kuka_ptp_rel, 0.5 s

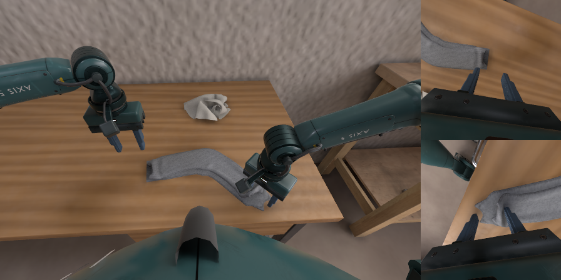R joints 101 39 -127 125 -101 61 -47, 338 -153 822, 1 0 -100, 72 70 1, 58. L joints 93 47 -93 108 -88 88 -115, 437 190 932, -1 0 -100, -7 100 0, 49. Torso joints 366. Base. Head -3 47. Camera 109 -4 1294, 68 -3 -73, -5 -100 0

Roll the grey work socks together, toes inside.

R: PTP_REL {A1 -0.73, A2 -0.22, A3 -0.17, A4 -0.55, A5 -0.35, A6 -0.32, A7 0.17}
R: GRIP(46.6)
